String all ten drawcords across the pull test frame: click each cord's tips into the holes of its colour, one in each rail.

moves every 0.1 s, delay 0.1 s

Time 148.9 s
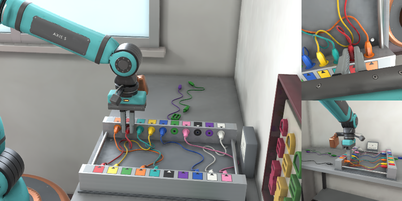C524 R483653529500600499401500510012

R499499500501500500500
hold
hold
hold
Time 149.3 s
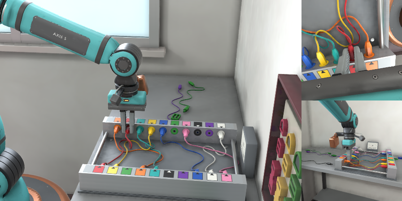C524 R483653529500600499401500510012

hold
R499499500500500500500
hold
hold
hold
R499499500500500500512
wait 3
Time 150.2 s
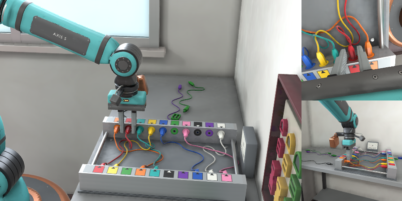C524 R483653529500600499401500510024

R499498500
R499491499501500500500
R499482498501500500503
R499470500
R497464506
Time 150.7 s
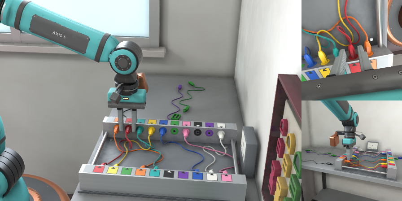C524 R483650529500600500401500510027

R494470522500501500500
R492481539500502500500
R491496554
R490506561500502500500
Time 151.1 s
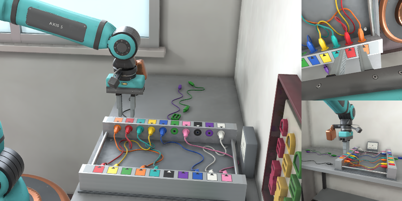C524 R481641536500600500401500511027

R491514562
R492518559501502500500
R494518549
R495515536
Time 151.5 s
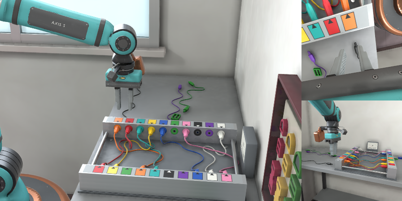C524 R479645556500600499401500513027

R497509521
hold
hold
hold
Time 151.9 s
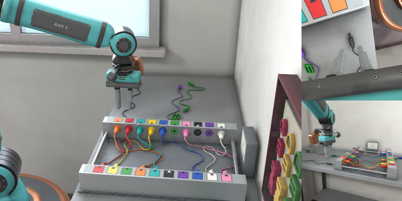C524 R478649563500600500401500514027

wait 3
R499499501
R499499502
hold
hold
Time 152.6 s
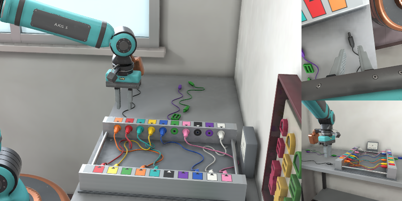C524 R478649563500600500401500514027

hold
R499507498
R499515497
R499526497500499500500
R498531498
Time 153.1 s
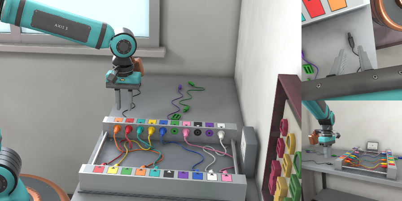C524 R478650563500600500401500514027

R499529499
R498523499
R499513499
hold
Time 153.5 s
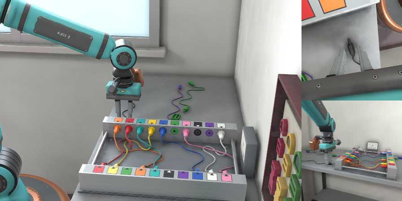C524 R478660563500600500401500513027

hold
R499499500500500500473
hold
hold
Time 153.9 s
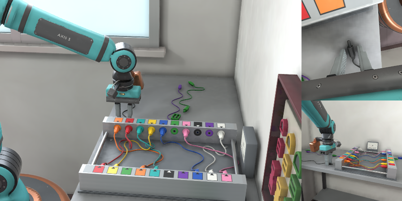C524 R478662562500600500401500513017

hold
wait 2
R500490500
R500478499
R502460496
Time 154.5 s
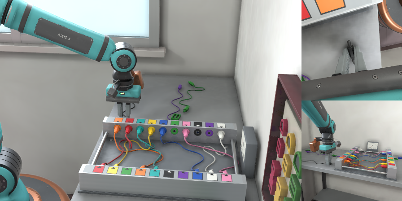C524 R478661563500600500401500513012

R504447490
R512444476
R520452462
R527469449
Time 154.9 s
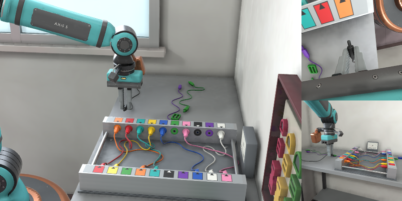C524 R480645558500600501401500513012

R532484441499499500500
R533494436
R535500434
R535501434
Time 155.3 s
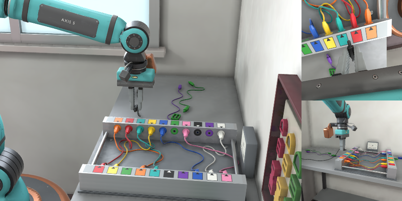C524 R491639540500600501401500512012

R535502434
R535503434499499500500
R535503434
R534504434
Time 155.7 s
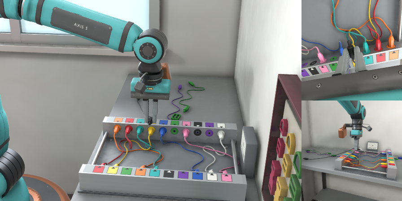C524 R502640519500600501401500512012

R532506434499499499500
R527514434
R521523436
R511530442
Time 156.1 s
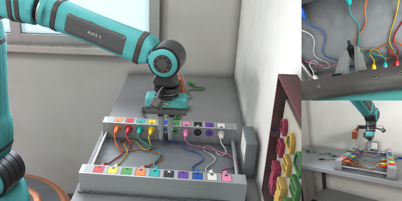C524 R512642498500600501401500511012

R503532450
R498524462
R497515474
R498505485
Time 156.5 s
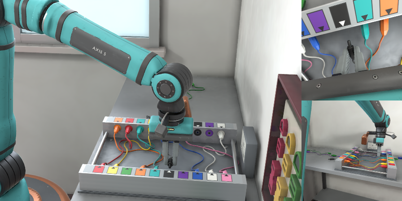C524 R514652482500600500401500511012

R499501494
hold
hold
hold
hold
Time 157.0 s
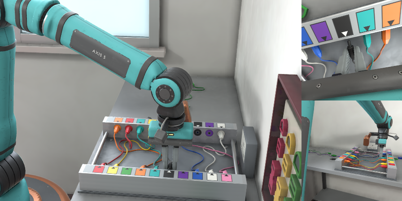C524 R514653479500600500401500510012

hold
R499499502
hold
hold
R500498501
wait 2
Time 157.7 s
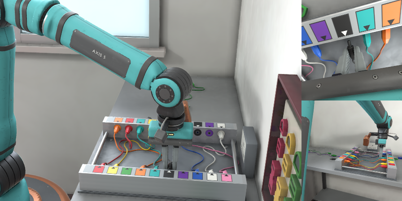C524 R514653480500600500401500511012

R499499500
R499499497
R498498495
R499498493
R498498493
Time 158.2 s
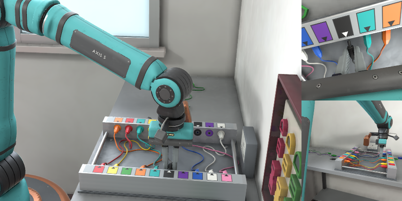C524 R514653479500600500401500511012

R499499493
R498499494
R499499494
R499498493
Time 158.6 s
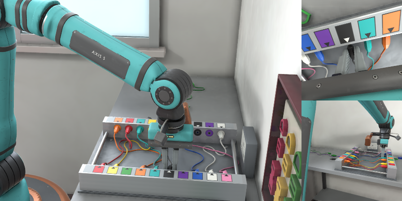C524 R514653476500600500401500511012

R499498493
R499498492
R499498492
R499498491
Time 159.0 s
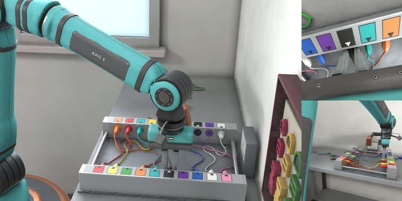C524 R514653474500600501401500511012

R499498491
R499499501500500500500
R500498501499500500500
hold
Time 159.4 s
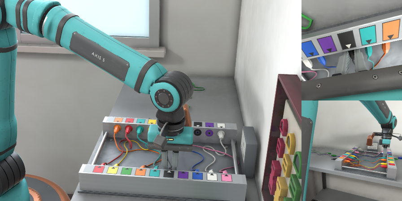C524 R514653474500600501401500511012

hold
hold
hold
R499499501500500500500
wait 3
R499499501500500500512
hold
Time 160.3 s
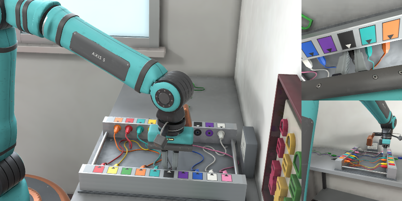C524 R514653474500600501401500511012

hold
hold
R499497501
R500489502499499499500
R500479506499499499503
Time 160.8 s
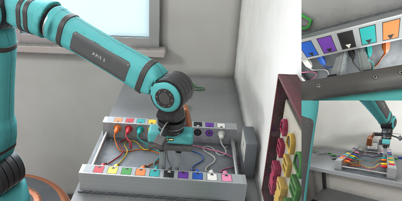C524 R514653474499600501401499511024

R499467517499498499500
R497460531500498500500
R494466547500496500500
R491478560500494500500
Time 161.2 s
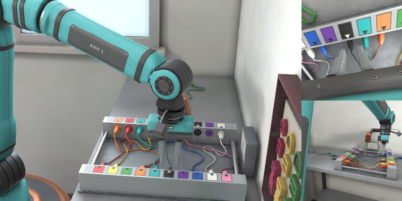C524 R513645478500600500400500509027

R488491568500492500500
R488497571500492500500
R487500572500492500500
R487501572501492500500
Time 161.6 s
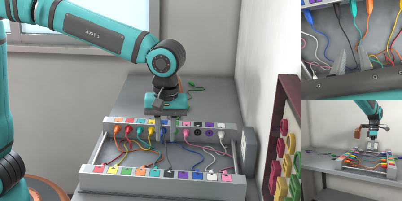C524 R510640498500600500400500502027

R487501572501492500500
R487501572501492500500
R488501572501492500500
R488501572501492500500
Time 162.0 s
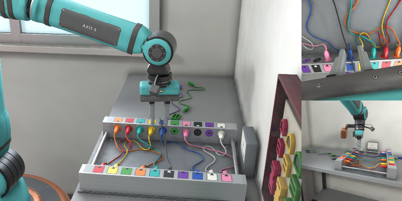C524 R507640521500600499400500493027

R488502572501492500500
R487503572501492500500
R487506571501493500500
R488508569501494500500
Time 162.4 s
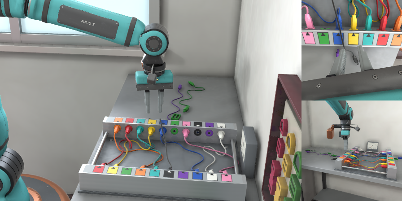C524 R503641544500600499401500484027

R490509558501495500500
R492507545
R495505527
R497502514
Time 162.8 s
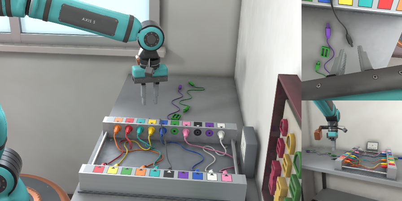C524 R499644564500600499402500478027

hold
hold
hold
hold
hold
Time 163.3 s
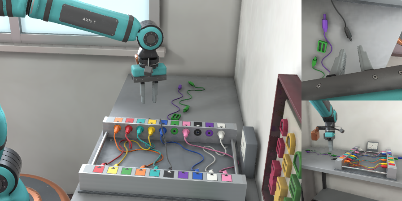C524 R499644567500600500403500478027

R499499498
R499499497
hold
hold
hold
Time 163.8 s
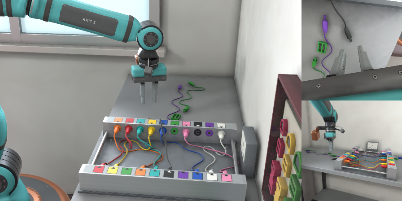C524 R499645567500600500403500478027

R502508494500497500500
R504518488500494500500
R507534484499489500500
R507543484499487500500
R505540488500490500500
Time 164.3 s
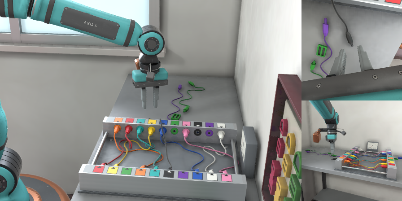C524 R500649564500600500404500472027

R502531493500494500500
R500516498
hold
hold
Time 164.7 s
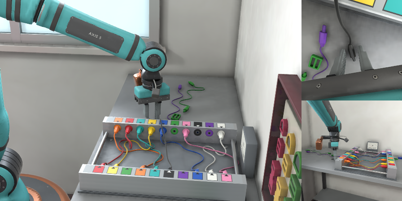C524 R502661561500600500407500464027

R499499500500500500473
hold
hold
hold
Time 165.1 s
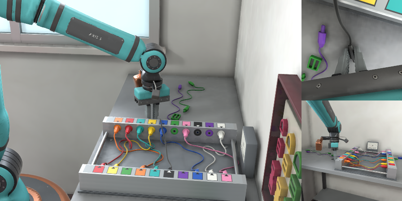C524 R502662561500600500407500464013

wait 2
R499490500
R500479499
R501460498500503499500
R503446494500506500500
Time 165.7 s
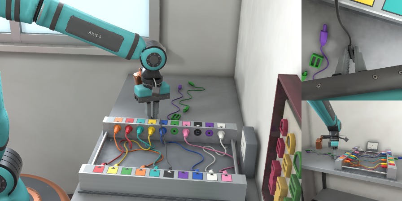C524 R502658561500600500407500464012

R512443483500510500500
R521449469500512500500
R532467455500514500500
R538482447500514500500
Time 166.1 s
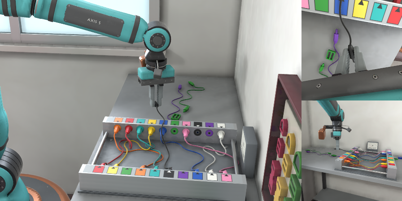C524 R506641555500600500404500474012

R542493442499514500500
R543498441499514500500
R543499440499515499500
R542501441499515499500
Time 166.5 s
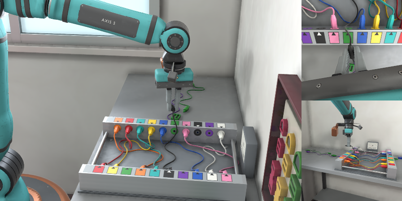C524 R520638537499600500401500489012

R541508444499514499500
R537518450499513500500
R527531466500510500500
R517539484500507500500
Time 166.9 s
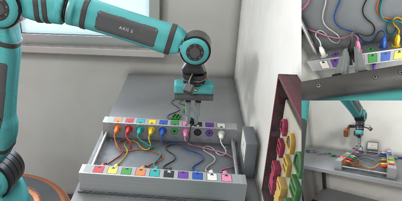C524 R533642520500600500400500505012

R507534500
R503522508
R500510508
hold
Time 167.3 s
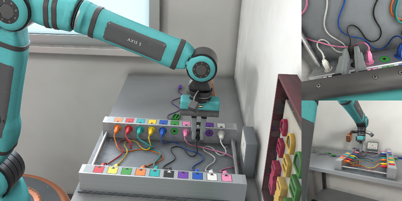C524 R536652518500600500400500510012

hold
R500499501
hold
hold
hold
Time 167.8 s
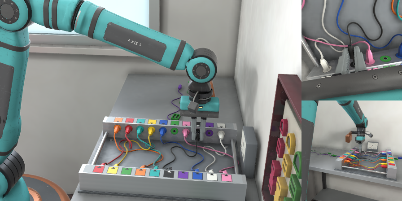C524 R536653519500600500400500510012

R499499501
R499499503
R499499505
R499499507
R500499507
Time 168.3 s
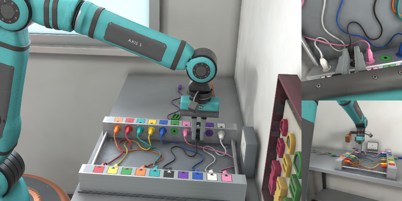C524 R536653520500600500400500510012

R500499507
R500498507
R500498508
R500498509
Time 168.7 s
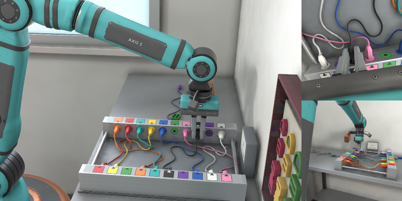C524 R537653522500600500400500510012

R500499509
R500499510
R500499510
R500499510
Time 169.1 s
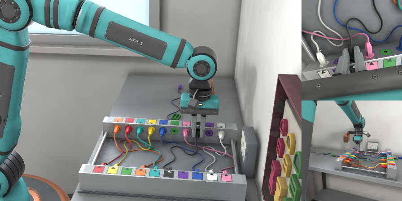C524 R537653524500600500401500510012

R499499500
hold
hold
R499499501500500500500
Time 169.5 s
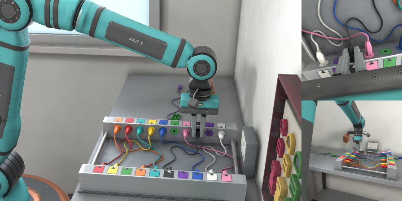C524 R537653524500600500401500510012

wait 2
R499499500
hold
R499499500
hold
R499499500500500500512
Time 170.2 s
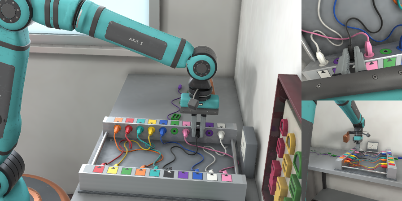C524 R537653524500600500401500510012

hold
hold
hold
R499496500
R499488498
